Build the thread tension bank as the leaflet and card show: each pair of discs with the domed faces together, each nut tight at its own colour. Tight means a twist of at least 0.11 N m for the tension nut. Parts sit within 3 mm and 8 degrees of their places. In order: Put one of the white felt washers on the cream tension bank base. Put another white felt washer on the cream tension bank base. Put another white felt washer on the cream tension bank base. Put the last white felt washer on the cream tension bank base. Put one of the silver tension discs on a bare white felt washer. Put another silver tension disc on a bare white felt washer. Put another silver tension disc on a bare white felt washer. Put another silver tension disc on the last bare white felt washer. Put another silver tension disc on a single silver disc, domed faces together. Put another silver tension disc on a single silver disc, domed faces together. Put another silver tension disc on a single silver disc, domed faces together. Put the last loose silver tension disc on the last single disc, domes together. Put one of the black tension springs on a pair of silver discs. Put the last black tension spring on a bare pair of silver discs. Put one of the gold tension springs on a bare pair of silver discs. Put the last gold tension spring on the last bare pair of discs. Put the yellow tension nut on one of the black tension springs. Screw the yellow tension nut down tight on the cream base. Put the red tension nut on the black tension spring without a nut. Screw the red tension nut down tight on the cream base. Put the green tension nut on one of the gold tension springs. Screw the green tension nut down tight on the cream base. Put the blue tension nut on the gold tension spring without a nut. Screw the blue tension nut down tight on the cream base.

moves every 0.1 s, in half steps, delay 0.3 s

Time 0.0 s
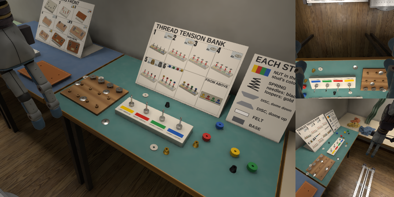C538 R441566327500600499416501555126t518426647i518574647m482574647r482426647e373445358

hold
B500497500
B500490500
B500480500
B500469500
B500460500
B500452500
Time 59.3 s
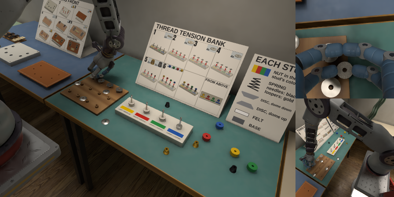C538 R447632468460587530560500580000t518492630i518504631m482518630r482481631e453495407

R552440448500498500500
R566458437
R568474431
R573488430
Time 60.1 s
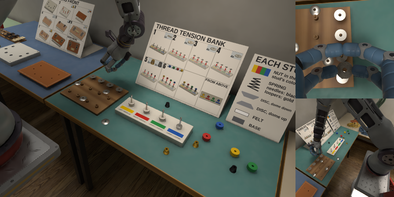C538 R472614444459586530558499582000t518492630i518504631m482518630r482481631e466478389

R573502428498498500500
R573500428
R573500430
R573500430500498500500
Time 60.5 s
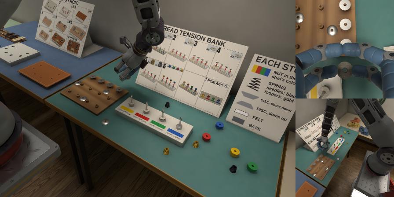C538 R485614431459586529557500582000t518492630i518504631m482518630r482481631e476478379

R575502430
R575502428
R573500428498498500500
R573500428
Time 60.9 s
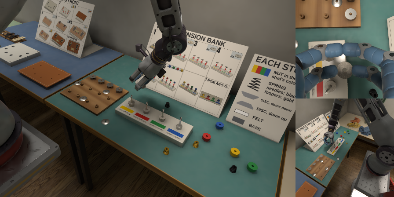C538 R503614414459586529556500583000t518492630i518504631m482518630r482481631e486479369

R573502430500498500500
R573504430500498500500
R568504433
R559506442
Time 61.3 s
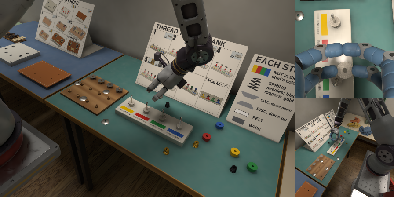C538 R519614398458586528555500583000t518492630i518504631m482518630r482481631e494482359

R548508453498498500500
R534510468
R520512480
R509510491
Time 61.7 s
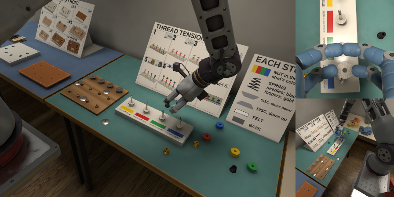C538 R531615387458586527554501584000t518492630i518504631m482518630r482481631e501487351

hold
hold
hold
hold
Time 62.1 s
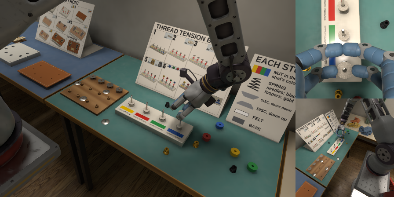C538 R532617385458587527554501584000t518492630i518504631m482518630r482481631e502489350

hold
R500500502
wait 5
R498504496506500499500
R499508494508502497500
R499510494506502497500
R498510500
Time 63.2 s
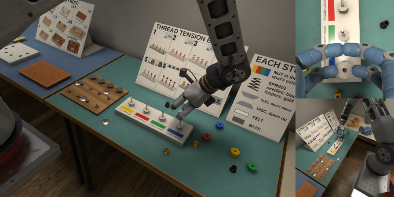C538 R532617386458587527554500584000t518492630i518504631m482518630r482481631e502489350

R500510500
R500512500
R500514500
R500514500
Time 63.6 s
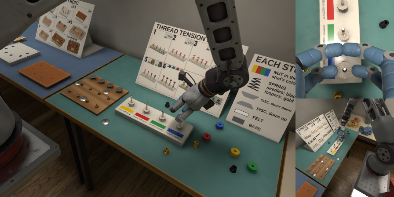C538 R532619385459586531555496584000t518492630i518504631m482518630r482481631e503490349

R500514500
R500518500
R500526500
R500530500
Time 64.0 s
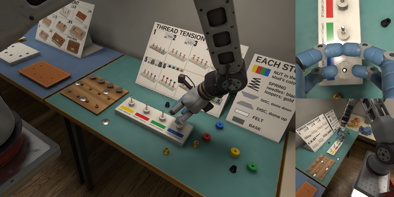C538 R532622385459586531555496584000t518492630i518504631m482518630r482481631e504492349

R500530500
R500526500
R500522500
R500514500m500495498
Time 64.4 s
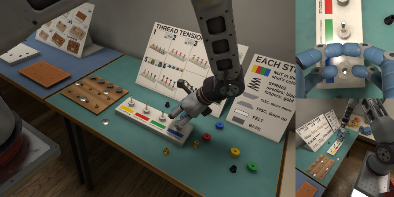C538 R532628385459586531555496584000t518492630i518504631m482518630r482481631e506496350

Rt500498499i500501498m500498498r500503498
Rt500489501i500513500m500503500r500497500
Rt500484501i500520500m500507500r500493500
Rt500486502i500519501m500508501
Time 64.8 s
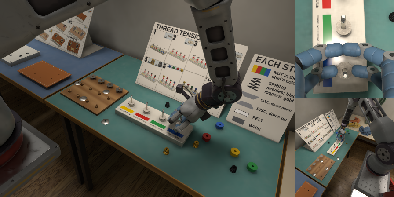C538 R532631385459586531555496584000t518492630i518504631m482518631r482481631e507498350

Rt500492501m500505500
Rt500497500
Rt500499499
hold
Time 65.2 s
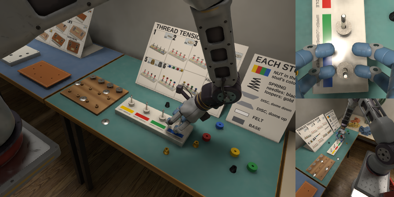C538 R532631385459586531555496584031t518476632i518522631m482524631r482476631e507498350

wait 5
R504488496
R507474495
R503456492
R493448493t500499500i500501500m500502500r500499500
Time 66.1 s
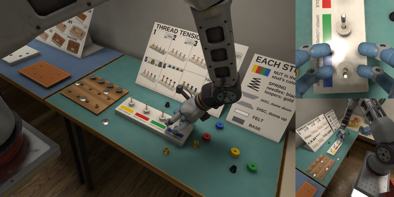C538 R533629384460586531555496584035t518474631i518526631m482525630r482475631e507498350

R464450496496506500500t500498500i500502500r500498500
R433458502490512501500
R413470506484520498500m500501500
R408482509480524496500
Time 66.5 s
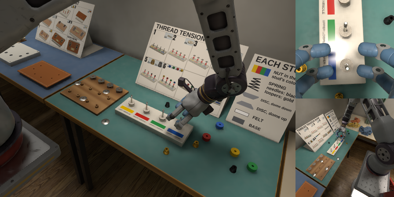C538 R530621383460587531556497583037t518473631i518526631m482526630r482474631e503489348

R406490509480526496500
R408494511480526496500
R406496509480526496500
R406498511481526494500
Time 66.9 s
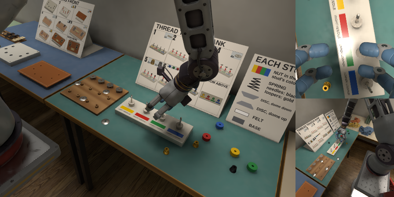C538 R511616385467591526569505572039t518472631i518527631m482527630r482473631e491475352

R406502511481526492500
R408508513481526492500
R410520512483528490500
R416528510485528490500
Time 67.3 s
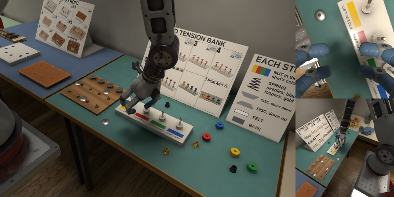C538 R492616387476595518582510556039t518472631i518528631m482527630r482473631e479467359

R435532507487522490500
R457534505491516493500
R469534504493514493500
R473532505493514493500
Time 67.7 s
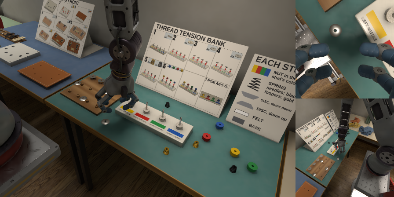C538 R475621389486598511592508538039t518472631i518528631m482527630r482473631e470467371

R481526504495514495500
R492520501495512495500
R496516500495510495500
R496516504497510494500
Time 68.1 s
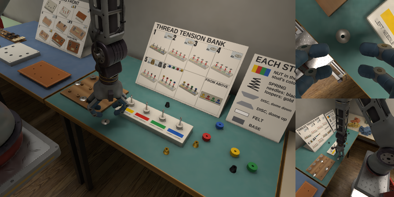C538 R469628389491599507596506528039t518472631i518528631m482527630r482473631e469472379

R496518502497510494500
R494518499497510494500
R496516500495510493500
R498514500495512495500
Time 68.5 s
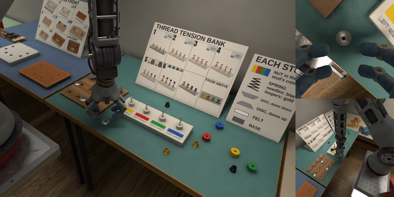C538 R468632389495600503598504520039t518472631i518528631m482527630r482473631e468475383

R500510502496510498500
hold
hold
R500500500
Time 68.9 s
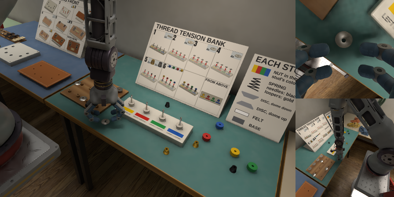C538 R468635389498600500599502513039t518472631i518528631m482527630r482473631e467477387

hold
hold
hold
hold
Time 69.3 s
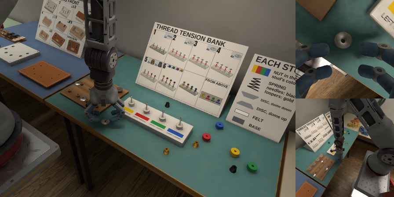C538 R468635389498600500599502513039t518472631i518528631m482527630r482473631e467478387

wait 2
R500500500500502502500
R500500500500502504500
R498502500498500504500
R500502498
R502500498494502499500
R502500498490502499500
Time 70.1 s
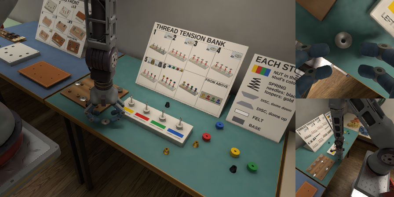C538 R468635389497600500599503512039t518472631i518528631m482527630r482473631e467478387

R496500500490502499500
R494500499488502499500
R496498500487502494500
R498498500487502490500
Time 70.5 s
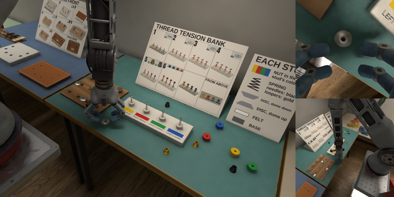C538 R468635389497600494599504511039t518472631i518528631m482527630r482473631e466478388

R500500500491500489500
R500500500495500491500
R500500500
R500500500500502498500
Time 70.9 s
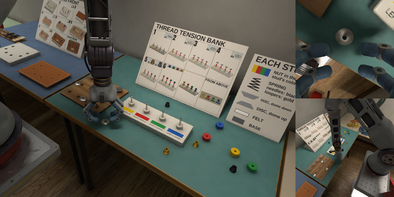C538 R467635388502599487599500510039t518472631i518528631m482527630r482473631e461478391

hold
hold
hold
R500502498500500496500
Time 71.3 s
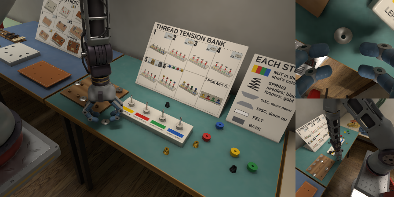C538 R467635388505599485600497509039t518472631i518528631m482527630r482473631e460478392

R500504498503498494500
R498504500505498493500
R498504498507498493500
R500504500509498495500
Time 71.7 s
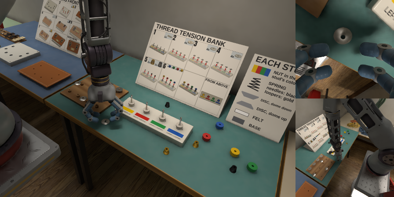C538 R468635388507599486599495510039t518472631i518528631m482527630r482473631e460479393

R502506500508500499500
R500506500510500501500
R500506500510498503500
R500506500509498507500
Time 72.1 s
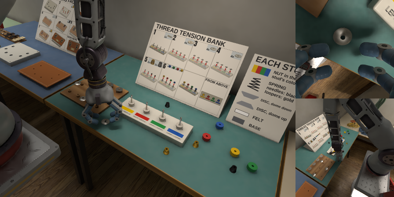C538 R468636388511599491599490511039t518472631i518528631m482527630r482473631e460480393

R500506500507500509500
R500506500505500509500
R500504500503498508500
R502504500501498506500
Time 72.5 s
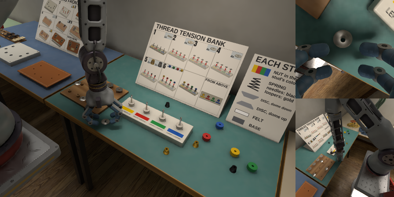C538 R467638388507600498599493511039t518472631i518528631m482527630r482473631e464481391

R502504500502500504500
R500506500500500504500
hold
hold
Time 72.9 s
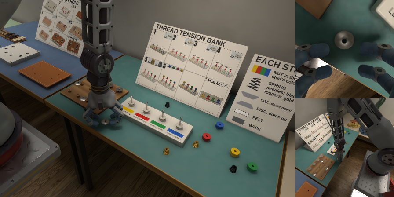C538 R467639389502600500599498511039t518472631i518528631m482527630r482473631e467481390

hold
R502510502
R502520504502500500500
R500524502
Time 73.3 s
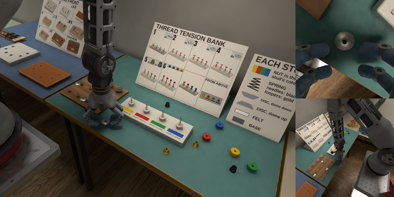C538 R467639388500600499599500512039t518472631i518528631m482527630r482473631e467482390

R498522500
hold
hold
R500502500
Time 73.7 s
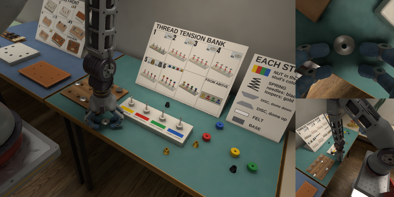C538 R467643389500600500599500512039t518472631i518528631m482527630r482473631e469486393

Rt500505500i500497500m500497500r500503500
Rt500506500i500495500m500495500r500505500
hold
Ri500495500m500495500r500505500
Rt500501500i500495500m500495500r500505500
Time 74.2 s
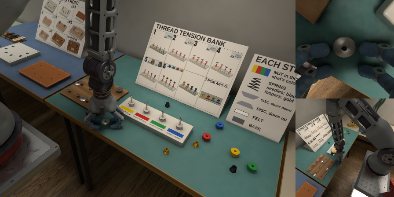C538 R467644389500600500599500512036t518475631i518526630m482526630r482474630e469487393

Rt500502500i500495500m500495500r500505500
Rt500503500i500495500m500495500r500505500
Rt500498500i500500501m500495500r500505500
Rm500495500r500505500
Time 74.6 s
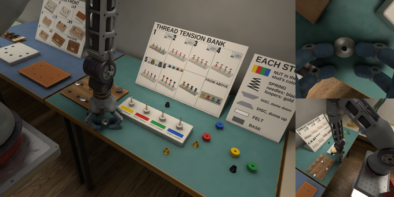C538 R467644389500600500599500512026t518478631i518520630m482519630r482481630e469487393

Rm500495500r500505500
R500502500i500501500m500495500r500505500
Rm500495500r500505500
Rm500495500r500505500
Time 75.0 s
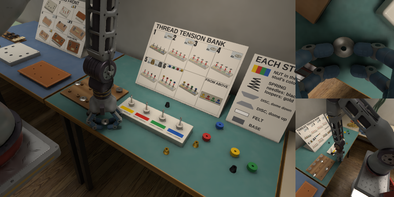C538 R467644389500600501599500512027t518477631i518520631m482514630r482486630e469487393

Rm500495500r500505500
Rm500495500r500505500
Rt500505500i500497499m500498499r500502499
Rt500508499i500494498m500496497r500504497
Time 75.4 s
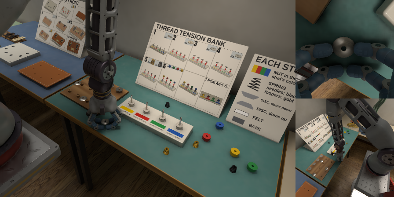C538 R467644389500600500599500512027t518477630i518520630m482508630r482492630e469487393

R500500500i500493498m500495497r500505497
R500494500
R502484500t500506498
R502472500
R502460502500494500500
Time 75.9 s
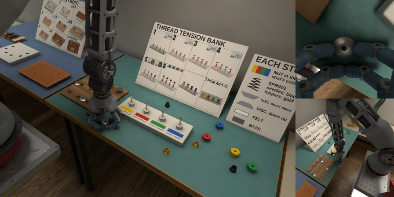C538 R467643389500600500599500512025t518480631i518520631m482506630r482494630e469486393

R504450502500486500500
R511442507500476500500
R521436512500468500500
R530440520500462500500
